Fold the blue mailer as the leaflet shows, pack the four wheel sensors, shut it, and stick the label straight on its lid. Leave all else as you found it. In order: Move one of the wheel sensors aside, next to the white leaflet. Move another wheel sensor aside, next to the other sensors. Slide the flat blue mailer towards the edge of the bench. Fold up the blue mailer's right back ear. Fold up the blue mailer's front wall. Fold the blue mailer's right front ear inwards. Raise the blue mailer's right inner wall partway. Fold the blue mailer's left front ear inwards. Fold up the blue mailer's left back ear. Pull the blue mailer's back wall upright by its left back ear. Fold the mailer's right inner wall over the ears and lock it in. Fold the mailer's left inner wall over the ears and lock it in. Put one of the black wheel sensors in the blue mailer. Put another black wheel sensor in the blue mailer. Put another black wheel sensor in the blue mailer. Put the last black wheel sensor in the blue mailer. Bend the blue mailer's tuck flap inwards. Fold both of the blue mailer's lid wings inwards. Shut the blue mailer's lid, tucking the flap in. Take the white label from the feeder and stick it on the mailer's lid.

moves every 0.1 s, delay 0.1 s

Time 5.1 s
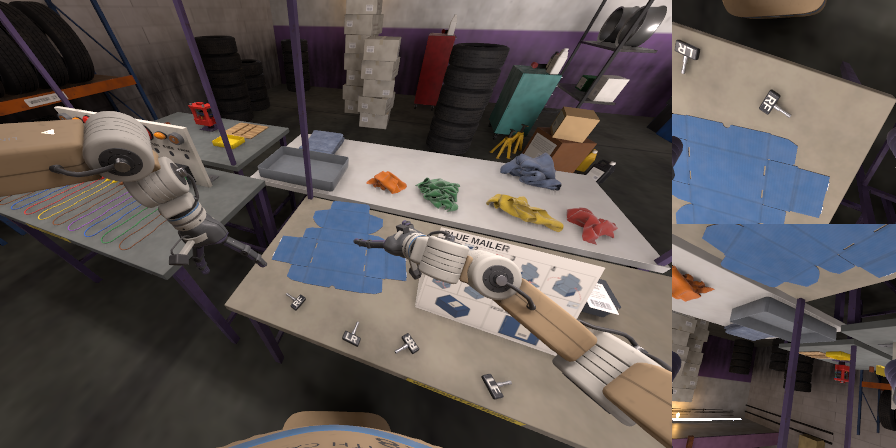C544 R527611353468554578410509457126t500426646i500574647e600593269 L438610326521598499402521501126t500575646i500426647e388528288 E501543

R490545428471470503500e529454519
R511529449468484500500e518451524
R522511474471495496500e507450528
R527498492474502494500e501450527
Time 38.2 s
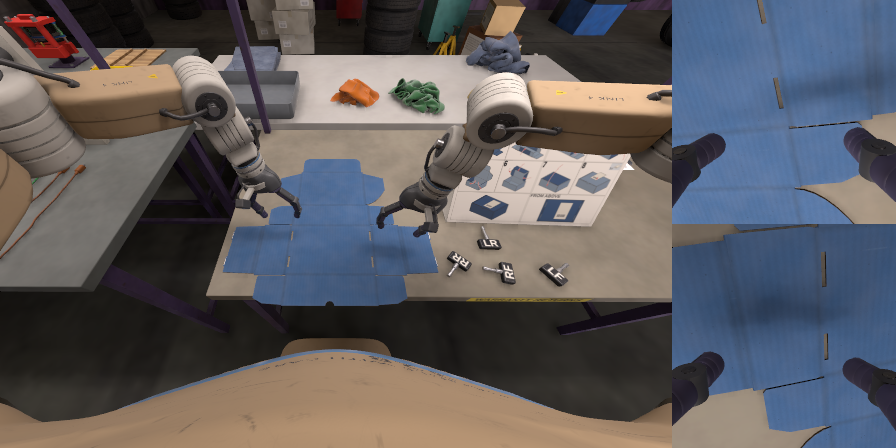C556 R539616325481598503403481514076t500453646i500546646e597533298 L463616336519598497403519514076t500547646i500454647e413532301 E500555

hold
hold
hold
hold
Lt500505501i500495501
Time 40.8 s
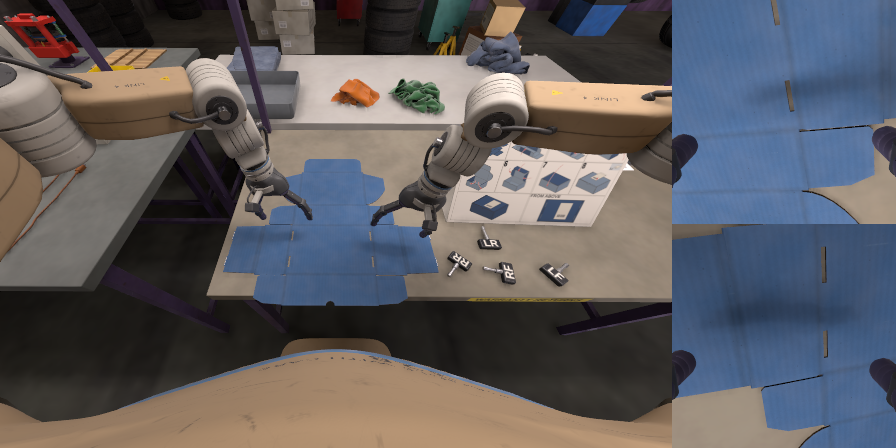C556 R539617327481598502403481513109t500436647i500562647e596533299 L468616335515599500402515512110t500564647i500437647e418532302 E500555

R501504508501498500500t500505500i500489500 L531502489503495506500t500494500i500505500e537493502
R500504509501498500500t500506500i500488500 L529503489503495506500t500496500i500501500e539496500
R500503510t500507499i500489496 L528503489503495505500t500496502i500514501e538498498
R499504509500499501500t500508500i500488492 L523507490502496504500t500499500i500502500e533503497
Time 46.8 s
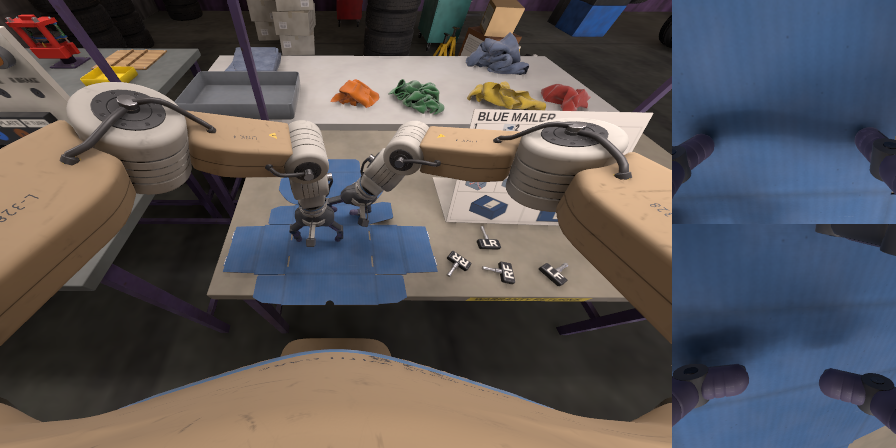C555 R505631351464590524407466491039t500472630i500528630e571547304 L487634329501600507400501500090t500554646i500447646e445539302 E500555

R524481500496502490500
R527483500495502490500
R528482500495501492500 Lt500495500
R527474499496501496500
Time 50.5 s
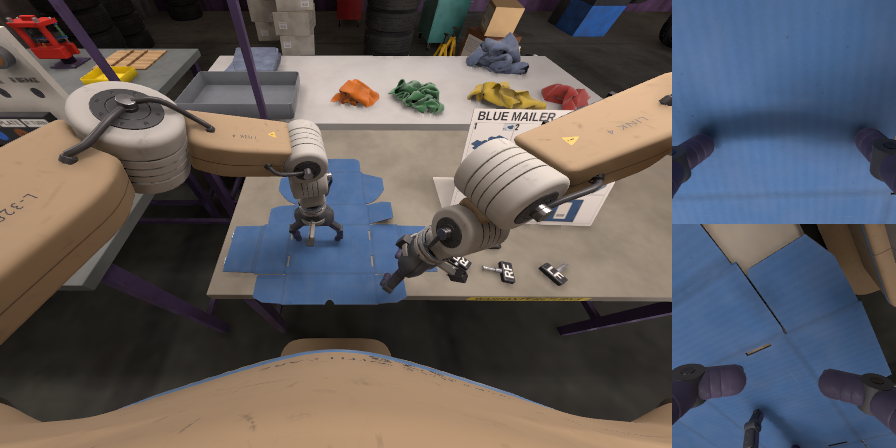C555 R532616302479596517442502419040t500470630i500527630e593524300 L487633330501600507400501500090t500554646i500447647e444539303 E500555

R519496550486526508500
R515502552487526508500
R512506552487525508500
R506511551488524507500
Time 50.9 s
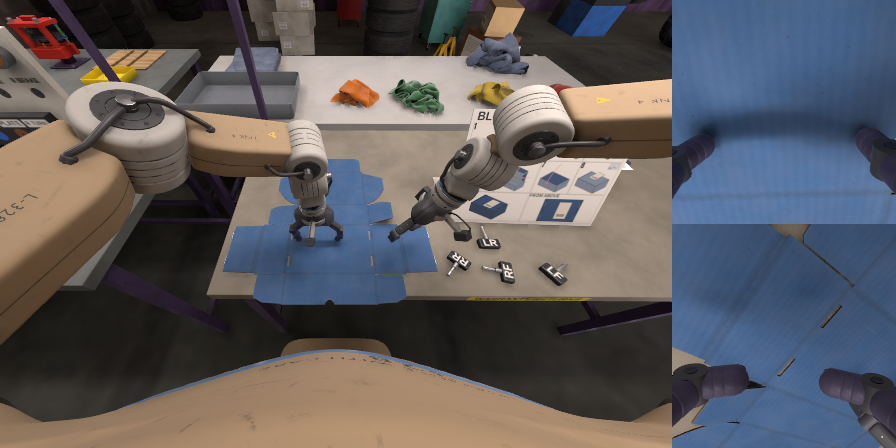C555 R540615324471596507417479449039t500472630i500528631e604527295 L487633330501600507400501500090t500554646i500447647e444539303 E500555

R501515551488524507500
R496520549489524506500
R493524542490522506500 Lt500494501
R493529526494515503500
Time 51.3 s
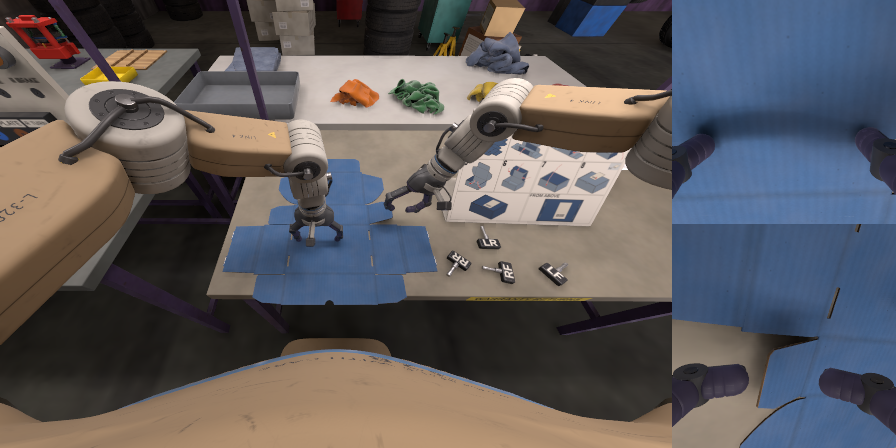C555 R541621345462593500408463485039t500472630i500528631e594536300 L487633329501600507400501500090t500554646i500447647e444539302 E500555

R494533510
R490525501
R484510499501500500500 Li500499500
R480500498502500500500
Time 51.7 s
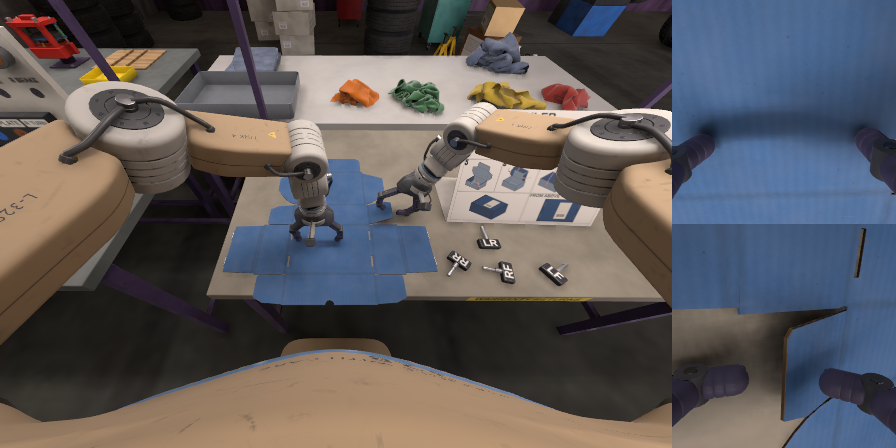C555 R538633352459591499409459499039t500472630i500528631e583545303 L487633329501600507400501500090t500554646i500447647e444539302 E500555

R480495498505500499500
R481487498507500497500e503488502
R481479499509501494500 Lt500494501i500499501
R479478498509501491500
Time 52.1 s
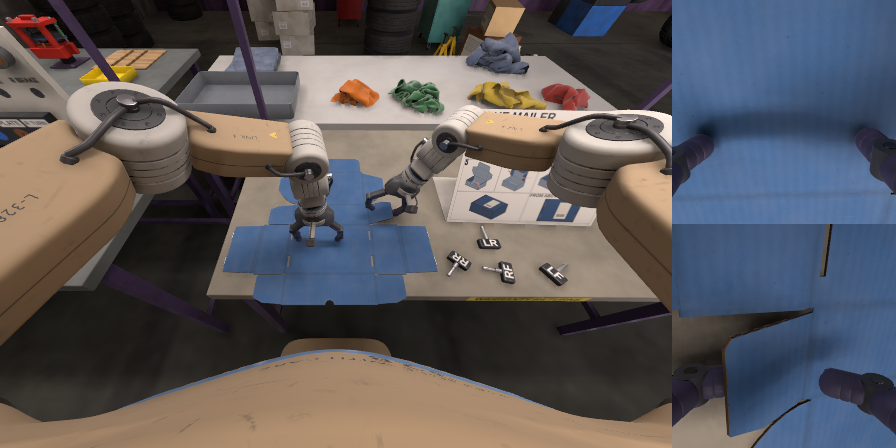C555 R530632352461592505408461497039t500472630i500528631e582544303 L487633329500600507400500500090t500554646i500447646e444539302 E500555

R475481498508501490500
R471487499507501490500 Lt500493501
R470493499506501492500
R470498499505500499500t500501499
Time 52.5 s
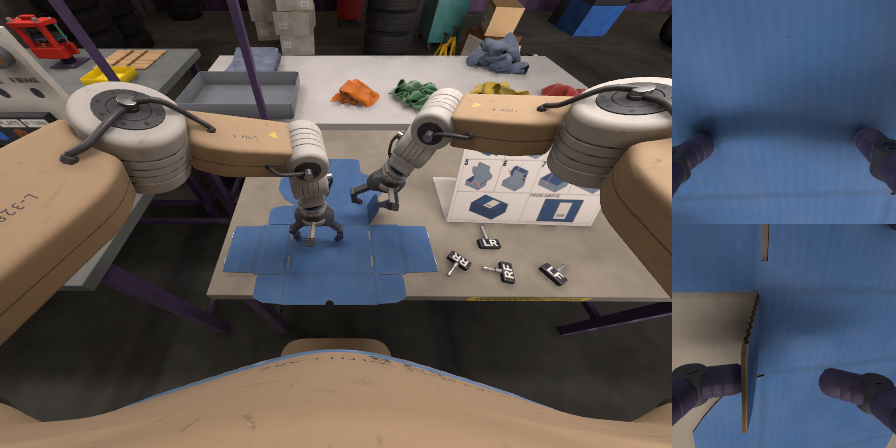C555 R521624352474595516404474495040t500471631i500528631e575537304 L487633329501600507400501500090t500554646i500447646e444539302 E500555

R471503498504499506500
R475509498504498509500
R479514498504498509500
R483517498503499506500
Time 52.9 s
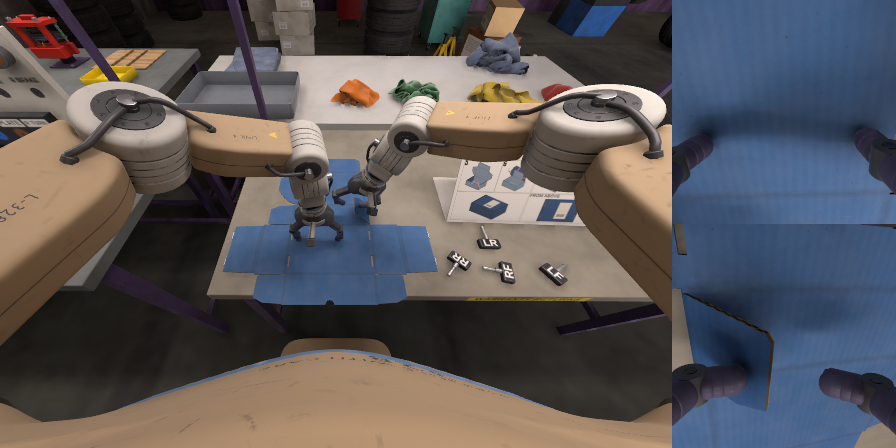C555 R509626352469593522405470492040t500471630i500528631e570540304 L487633329500600507400501500090t500553646i500446646e444539302 E500555

R487518499
R493512499 Li500500502
R498504499
R506490499500500500500
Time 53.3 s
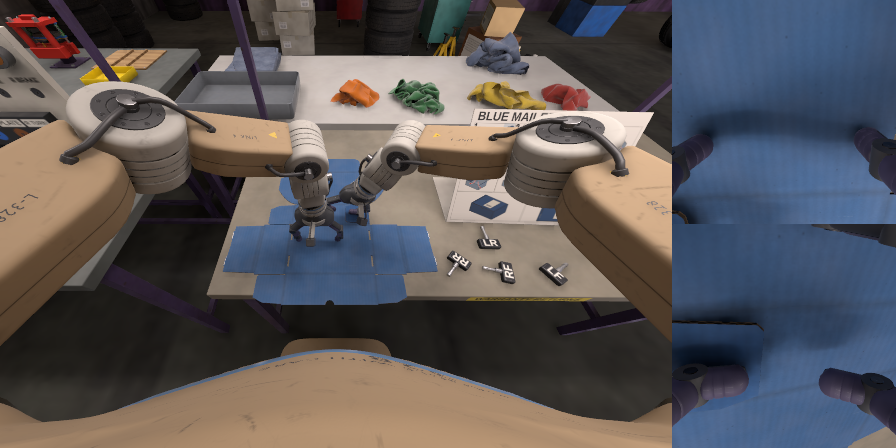C555 R503633351465590524406466490039t500472630i500528631e568547304 L487633329501600507400501500090t500553646i500446646e445539302 E500555

R513479500499500499500 Li500501501
R520477500498501495500 Lt500494501
R524482500496502491500
R527484500495502490500e495480501 Lt500494500
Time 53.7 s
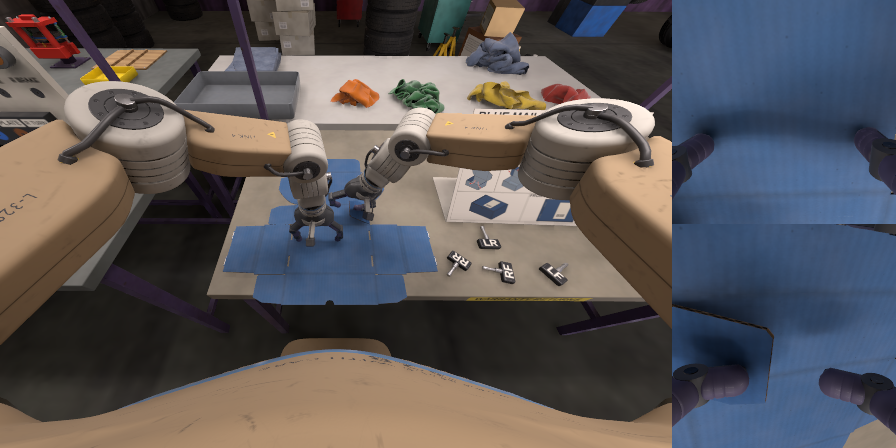C555 R508627352467592523405469491039t500472630i500528631e571542304 L487633329501600507400501500090t500554646i500447647e444539303 E500555

R528483500495502492500e500481500
R527475500496501495500e508480500
R525468497t500497501i500503500e516476497
R524472482501492497500e530476495 Lt500494501
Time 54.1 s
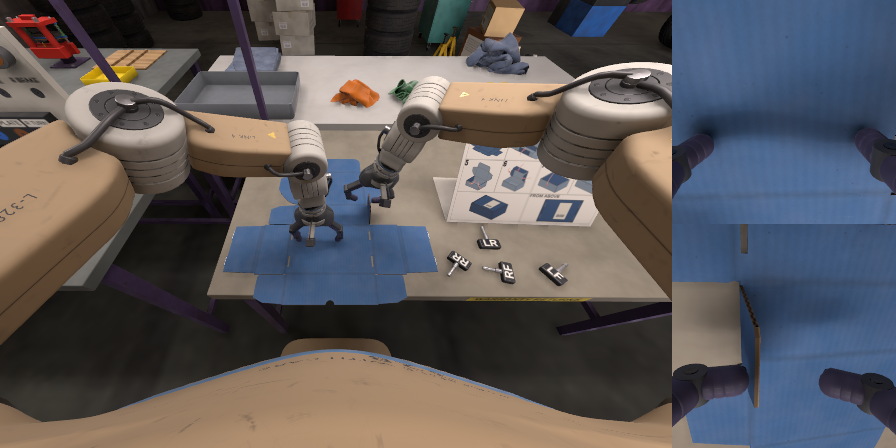C555 R520619352478596518402479495039t500472630i500528631e573533304 L487633329501600507400501500090t500554646i500447647e444539302 E500555

R525480464505482494500t500498500e539480492 Li500501500
R523490451506477493500e539487490
R517491447507476493500e533486489
R511496445507475493500
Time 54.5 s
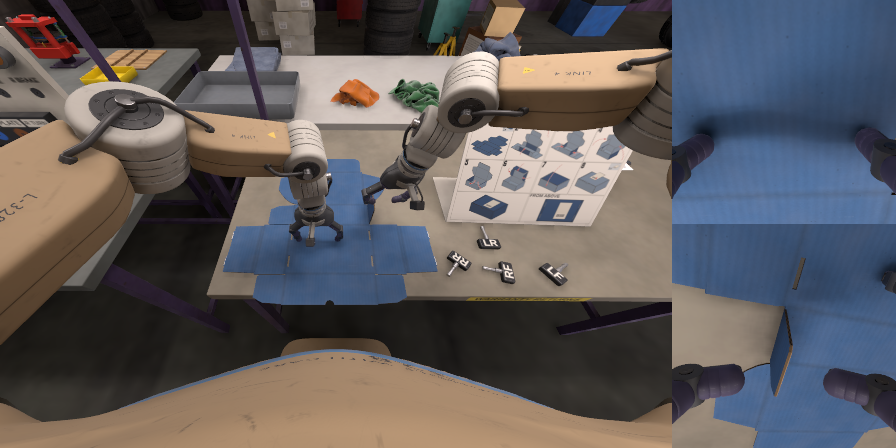C555 R530610339481596519404486474044t500469630i500531631e588525301 L487634329501600507400501500090t500554646i500447646e444539302 E500555

R506499444507474493500
R500502444507474493500
R495506443508473492500 Lt500494502
R489511447508473492500 Li500501502
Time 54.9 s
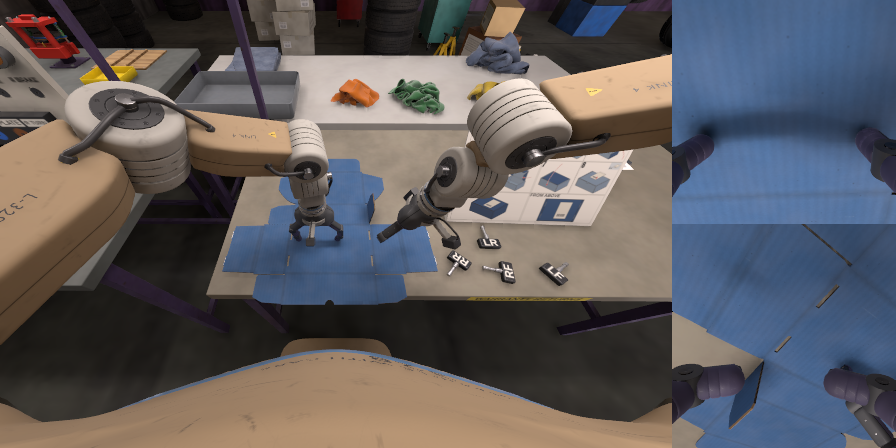C555 R534609316482595524420500440045t500469630i500531631e594521298 L487633330501600507400501500090t500554646i500447646e444539303 E500555

R484516449508471492500e450503512 Lt500493502
R478523455509470491500e435511513
R473529463509468491500e421514506 Lt500493501i500500501
R468535476510467491500e430524500
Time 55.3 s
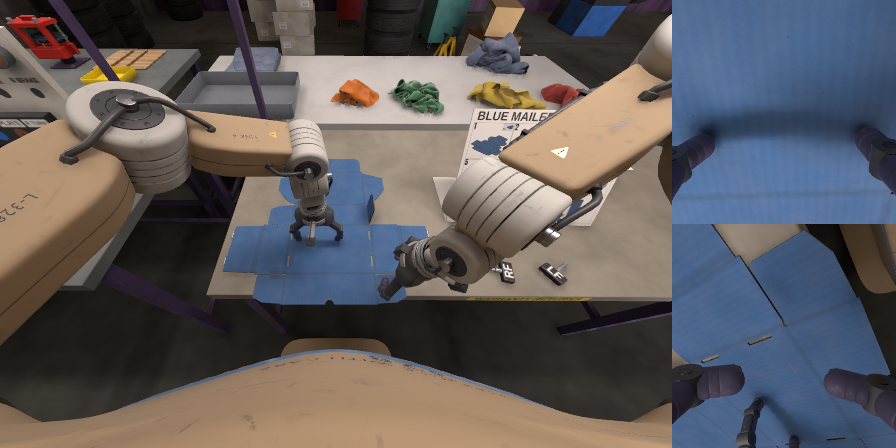C555 R528616296483594530452518414045t500469630i500531631e575523303 L487633330501600507400501500090t500554647i500447647e444539303 E500555

R469537490510469491500
R479525497506480494500
R492509499502492498500
hold
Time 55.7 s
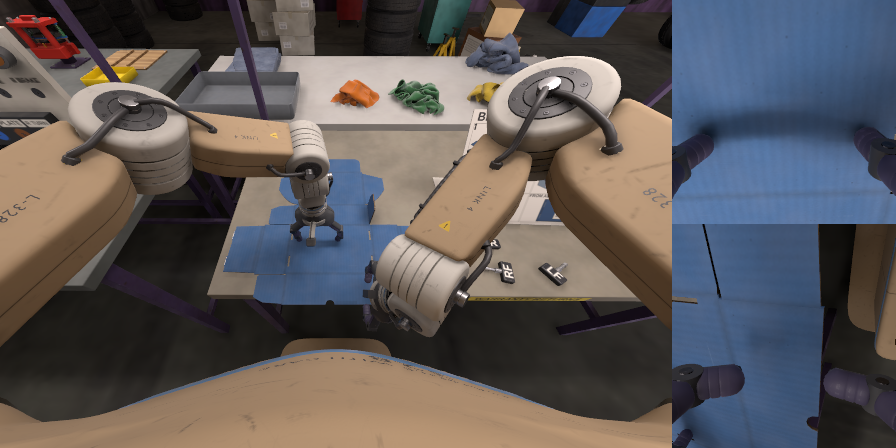C555 R516631290481592534493533406045t500469630i500531631e553534303 L487634330501600507400501500090t500553647i500446647e445539303 E500555

Lt500495500
R501500499
R501508500
R500516500 Li500501501
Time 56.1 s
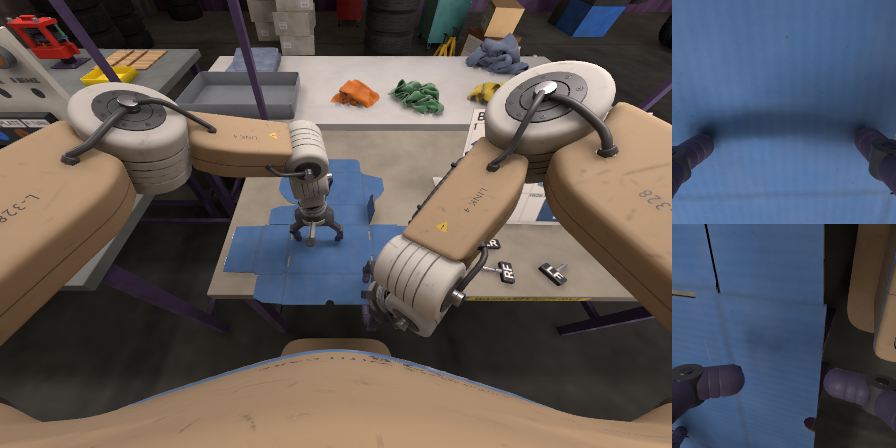C555 R516631290480592534494533406045t500469630i500531631e553535303 L487634330501600507400501500090t500553646i500447647e445539303 E500555

R500519500
R501519499
R501512499 Lt500495501
R500504500
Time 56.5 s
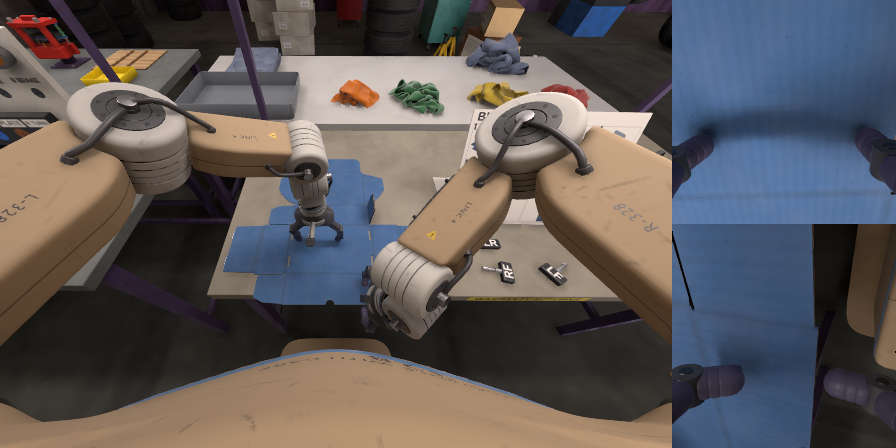C555 R516639290480592533494533406045t500469630i500531631e555542303 L487634330501600507400501500090t500553646i500447647e444539303 E500555

R499500507
R499499515
R500499513t500499502
Rt500498502 Li500502500
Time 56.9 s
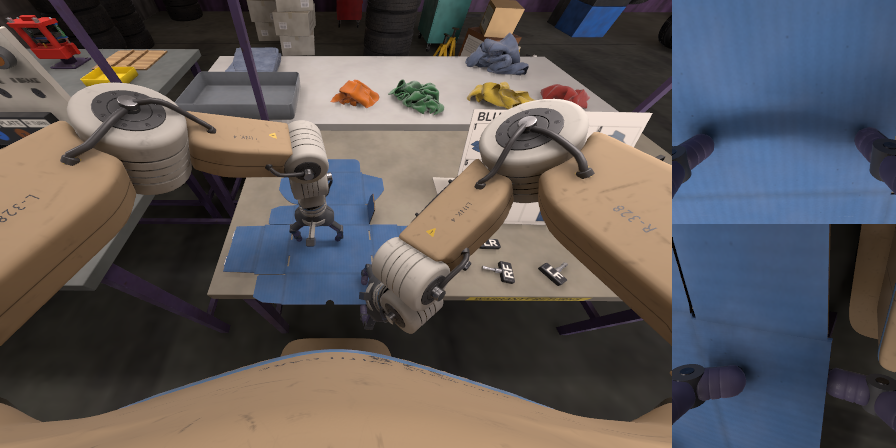C555 R516640293480592534494533406044t500470629i500531631e558543304 L487634330501600507400501500090t500554646i500447647e445539303 E500555

R500494500
R500487500
R500480501
R499476503499500499500t500500499i500499499
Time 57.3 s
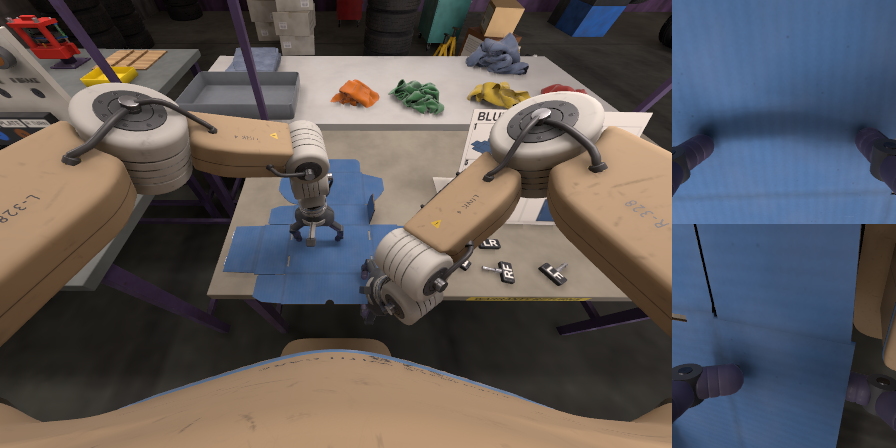C555 R516638295480592534494533406046t500468631i500532631e559541304 L487634330500600507400500500090t500554646i500447646e445539302 E500555

R498475507498500498500 Li500502501
R498474512497499497500i500496498e508471500
R497475517496499496500 Li500502502
R497477522495500496500i500494497
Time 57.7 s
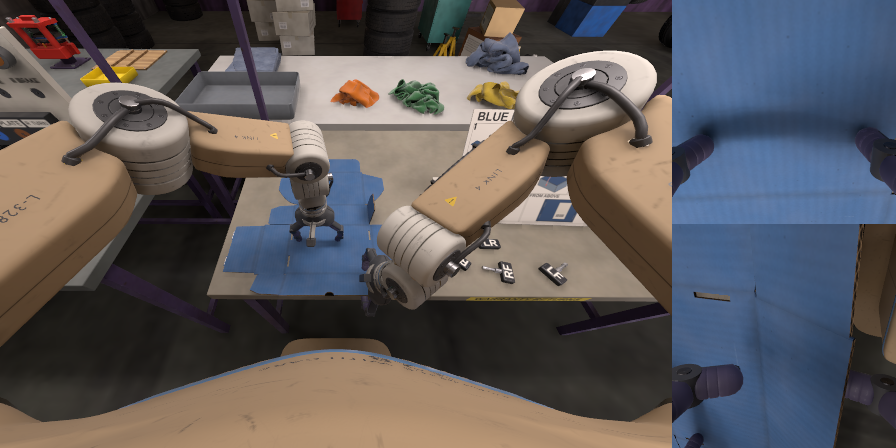C555 R516628298482593532495531405049t500469630i500534632e561531304 L487634330500600507400500500090t500554646i500447646e445539302 E500555

R496482526495500496500
R496487529495499496500i500493497
R495494531495500497500i500493497
R495500531496500497500i500493497
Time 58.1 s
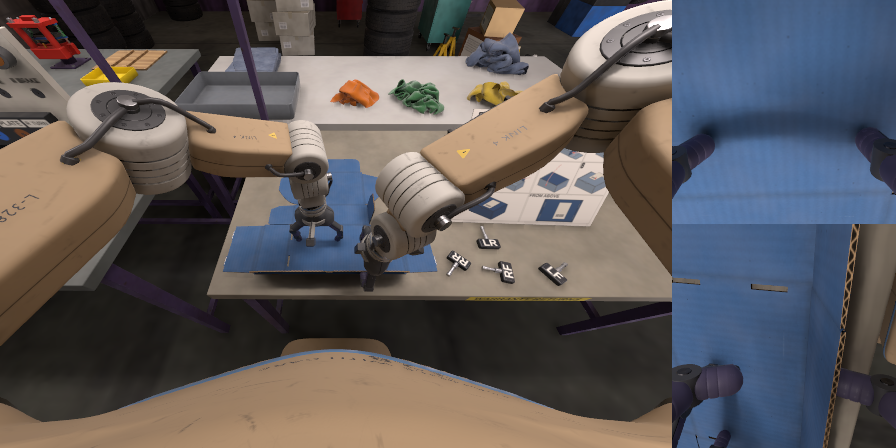C555 R515622308488596525498525403048t500469630i500533631e565524304 L487634330501600507400501500090t500554646i500447647e444539303 E500555

R495506529498500498500 Li500501501
R496510527499500499500i500493498
R497511521
R498510514
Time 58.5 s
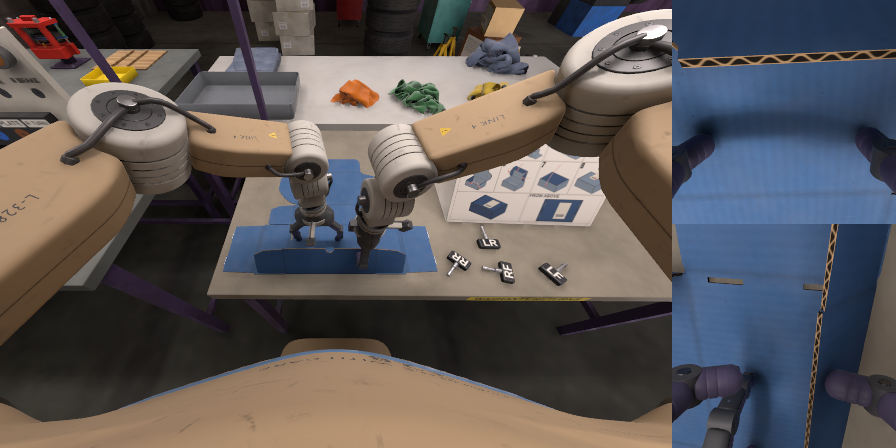C555 R513624320491597520499520402046t500468630i500531629e565526304 L487634330501600507400501500090t500554646i500447647e444539303 E500555

R499509509i500495500
R500508508i500496501
R500506507i500496502
Ri500496503
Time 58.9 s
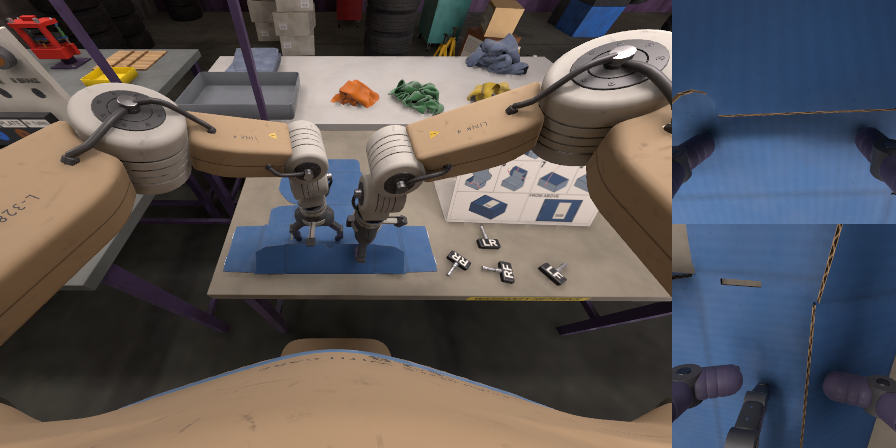C555 R513627324491598520499520402045t500468630i500530627e564529305 L487634330501600507400501500090t500554646i500447647e444539303 E500555

Ri500495504
Ri500495505
R503498496 Lt500494502
R506491487i500495506
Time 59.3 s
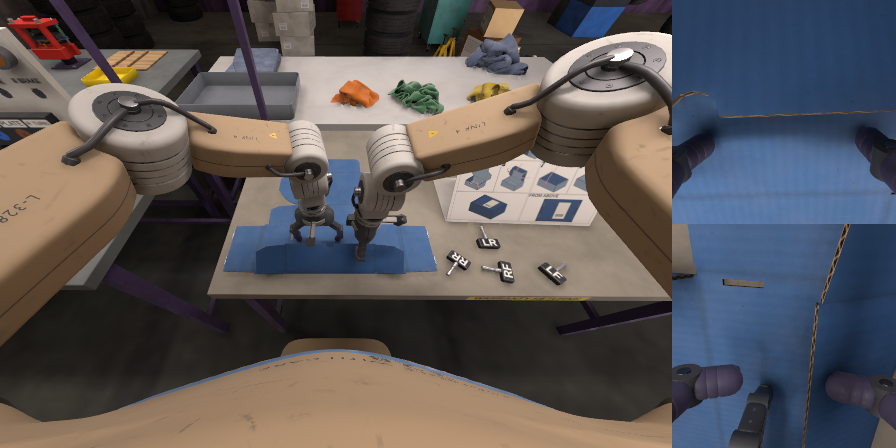C555 R513627325491598519499519402046t500468630i500531627e564530305 L487634330501600507400501500090t500554646i500447647e444539303 E500555

R507488479
R504486474e501487498
R500489472i500499501e497488498
R500491473499500499500i500501500 L499508498t500494500
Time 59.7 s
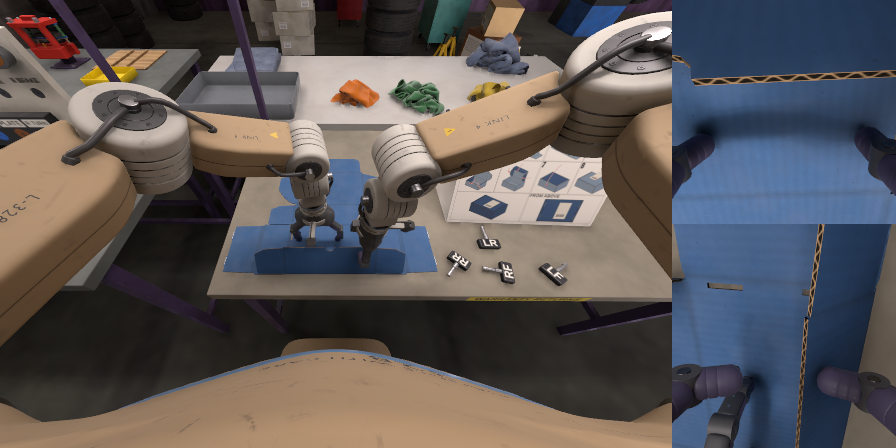C555 R515622317491597521499521402042t500468630i500527633e566525304 L487633330500600507400500500090t500554647i500447647e445539302 E500555

R503485480488499499500t500499500i500503499 L499500498t500495500
R507477488476499501500i500504498 L500491496t500497500
R514478484476499502500 L501487483t500492500i500512500
R522485473485499502500 L499489467t500485499i500526498
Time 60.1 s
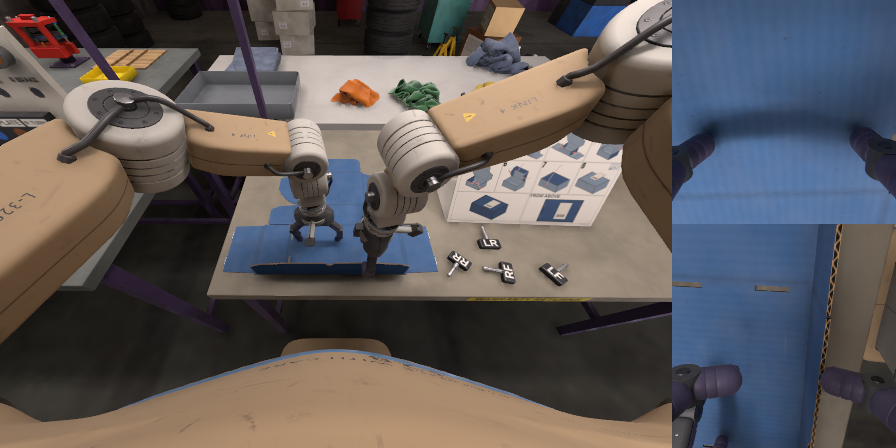C555 R516616308491599504499504400045t500468630i500530632e570521302 L487632329501600507400501500086t500550647i500447647e444538302 E500555

R528493462i500502499 L498491458t500503499i500499499
R533498456i500501499 L498493459
R534501455501500499500 L499496475
R533501458e523498494 L500498490
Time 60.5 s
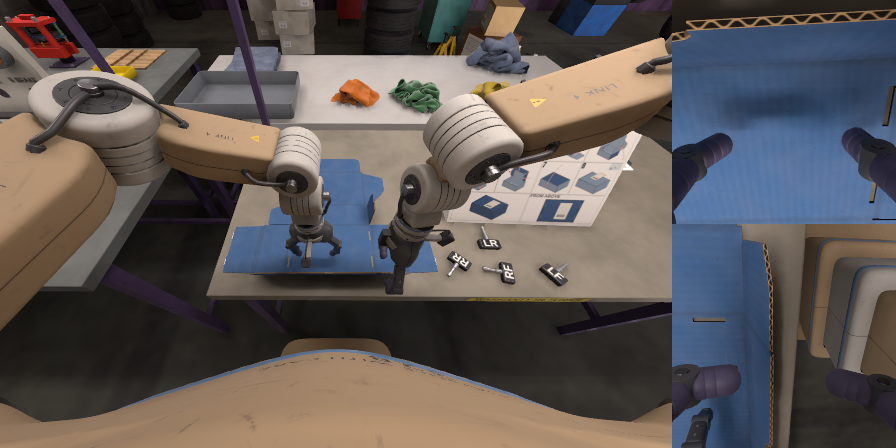C555 R527613294489599492500492400047t500467630i500532631e583520301 L487629314502600508400502500077t500548646i500455647e438536303 E500555

R521501473
R508500488
hold
R498499499500500500500
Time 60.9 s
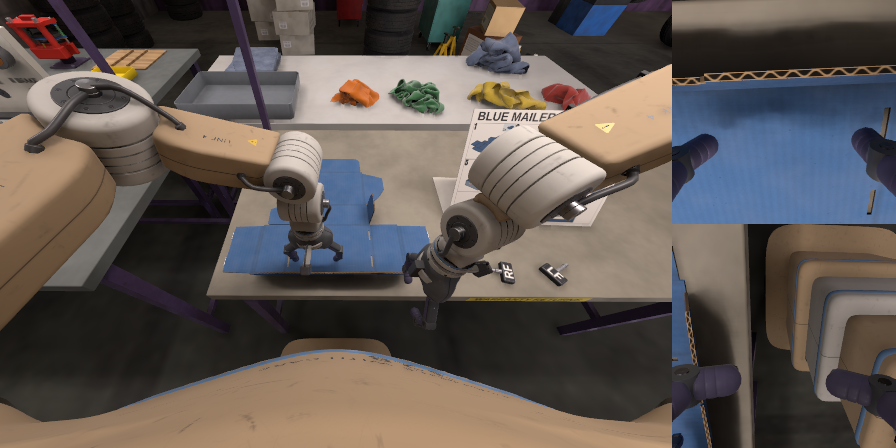C555 R537614282489599493500493400048t500467630i500532631e589520299 L487629312502600507400502500085t500552646i500449647e438536303 E500555

hold
hold
R500499499 L499499499
hold
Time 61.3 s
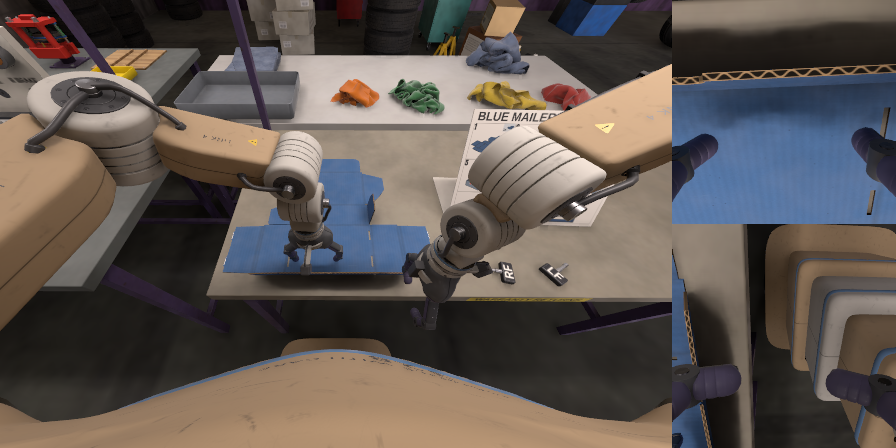C555 R536614282489599493500493400048t500467630i500532631e589520299 L487629312502600507400502500086t500552646i500449646e438536303 E500555

hold
L499499500
hold
hold
L499499499
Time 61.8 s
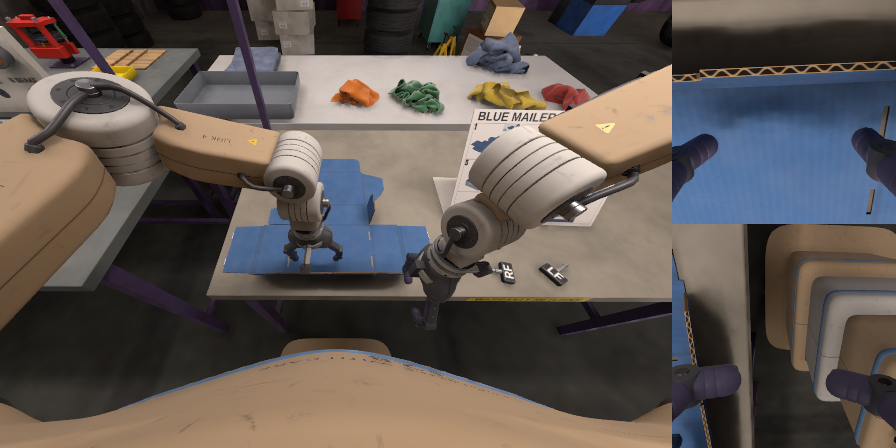C555 R537614282489599493500493400048t500467630i500532631e590520299 L486629312502600507400502500086t500552646i500449646e438536303 E500555

hold
R499505499502500500500 L499502496e502499500
R498517498505500499500 L499507491500499500500
R497527498507500499500 L499512489
R497531498508500500500 L499515493
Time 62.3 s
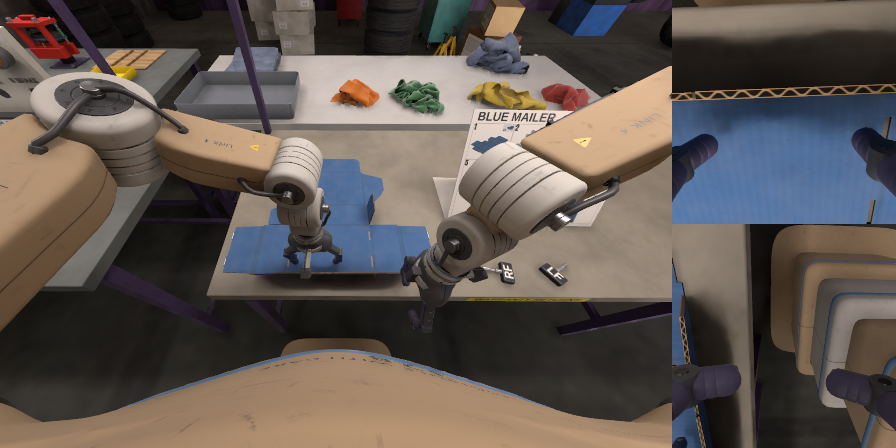C555 R536619282490599497500497400048t500467630i500532631e587522301 L486631310501600507400501499086t500552646i500449646e438537303 E500555

R498525504507500500500 L499513497
R500512515504500500500
R502502524 Lt500499501
R502498528
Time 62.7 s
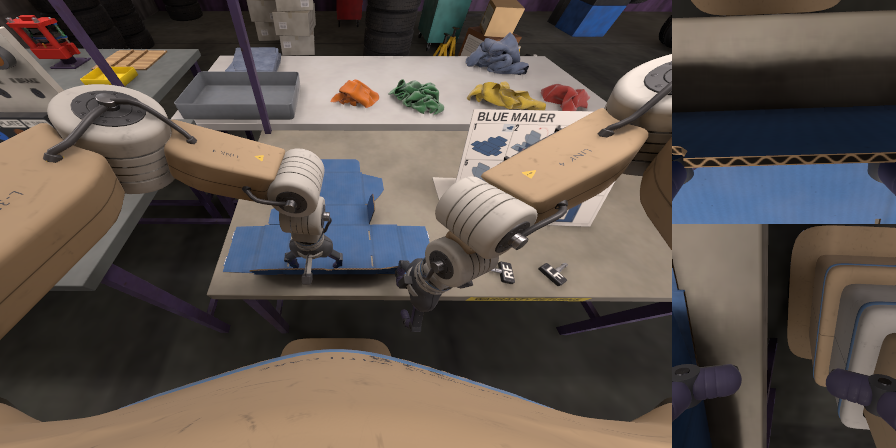C555 R536628287490599505500505400047t500468630i500532631e584532303 L486634309501600507400501499086t500552645i500450646e439540303 E500555

R499498528 Li500499501
R496499528e503496499
R492499526t500499501 Lt500498501
R486498525 Li500498501
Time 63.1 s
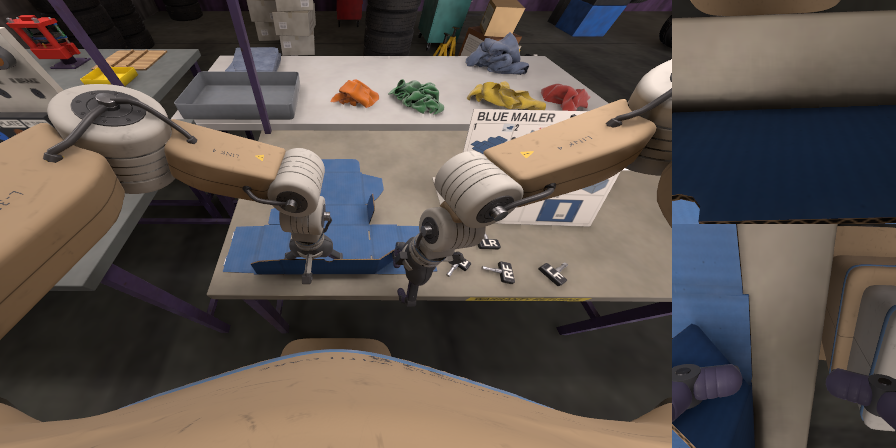C555 R535628299490599505500505400047t500468630i500532631e588531302 L486634309501600507400501499086t500553646i500450646e439539303 E500555

R481498521
R478498517 Lt500498501
R477498513t500510500i500489500 Li500498501
R479497508t500511500i500488500 Lt500498501
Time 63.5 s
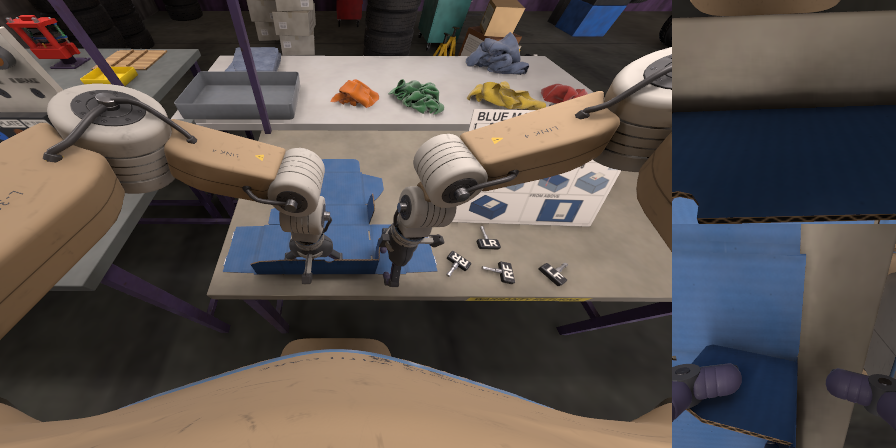C555 R528627308490599505500505400047t500468630i500532631e582530303 L486634309501600507400501499086t500552646i500449646e439539303 E500555

R481497504t500507500i500489500
R484498501t500503500i500500499 Li500498501
R485498499i500501499
R487498498
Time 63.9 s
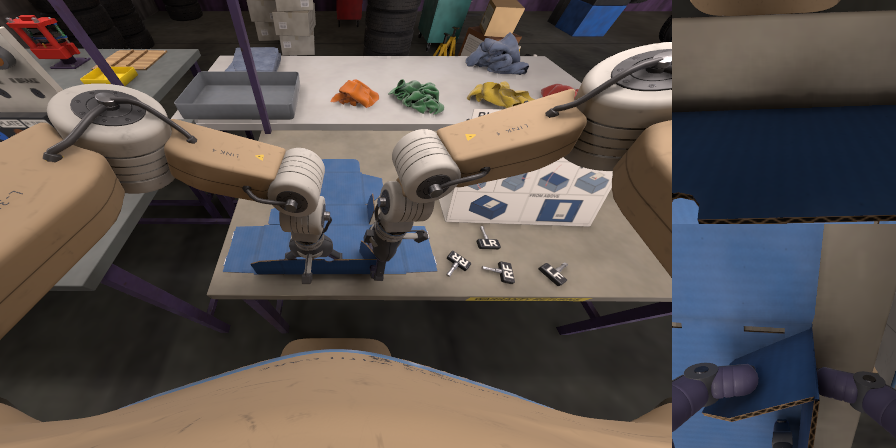C555 R521627309490599505500505400031t500477631i500525631e574531304 L486634309501600507400501499086t500552646i500449647e439539303 E500555

R489499497t500502497i500489496
R490499497t500508494i500479490 Lt500498500
R491498497t500514491i500472484 Li500497501
R493498497t500512494i500479488
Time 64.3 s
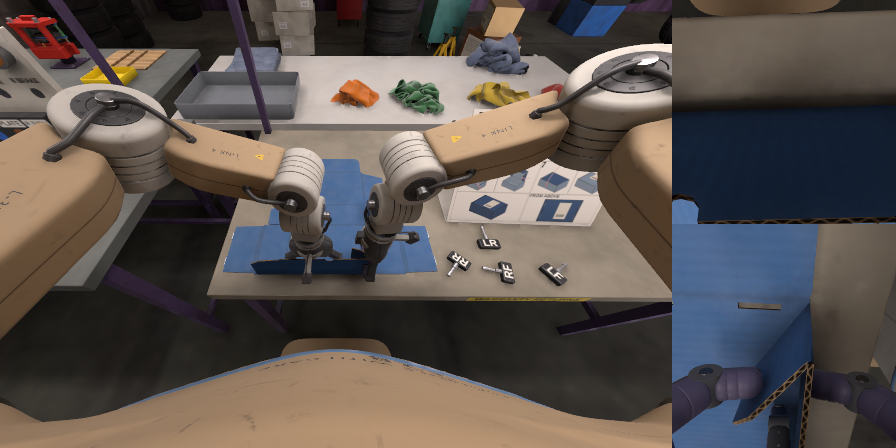C555 R516627308490599505500505400018t500482627i500517628e570531304 L486634309501600507400501499086t500552646i500449647e439539303 E500555

R496498499501500500500t500502499i500492496
R500498502t500493504i500507503 Lt500497501
R504498504t500490505i500510504
R509499504t500491503i500511503 Li500499500
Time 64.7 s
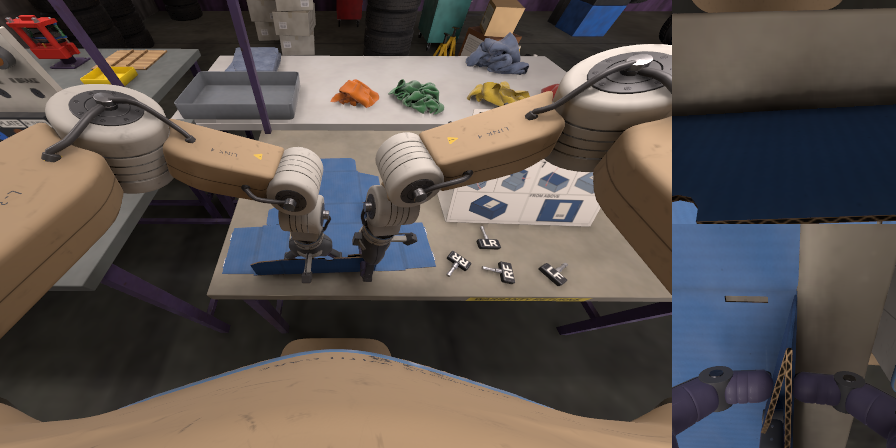C555 R515627308490599505500506400013t500484626i500514626e569531304 L486634310501600507400501498087t500552646i500448647e439539303 E500555

R513498503t500489502i500514502
R516494502t500489501i500513501
R515488500t500490502i500512501
R512479499t500495502i500508502 Li500500501
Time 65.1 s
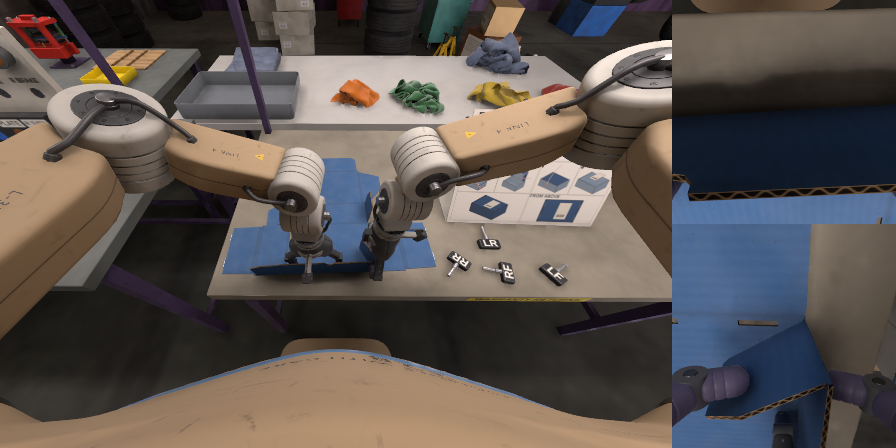C555 R521625310490599505500505400043t500470629i500530629e574530304 L486634309501600507400501498087t500552646i500448646e439539303 E500555

R509472498t500498503i500500501e512479496
R508469498t500504501i500490498e510475494 Li500501500
R516473501498507500500t500510498i500480494 Lt500497500
R533479507495522502500t500516494i500475489
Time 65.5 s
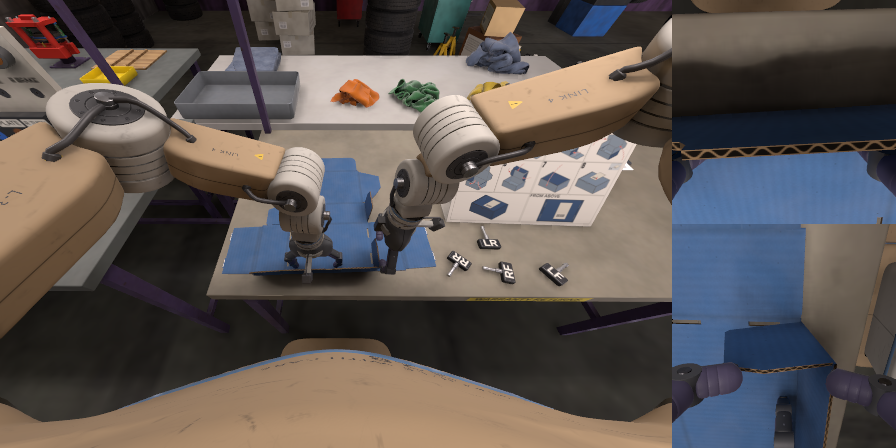C555 R526614309490599506499506400043t500469632i500529629e580522302 L486633309501600507400501498087t500552646i500448646e439539303 E500555

R547486512493535503500t500500499i500503502 Li500502501
R553493514492541503500
R549500514492542503500
R544508513492542503500 Lt500496501i500502501
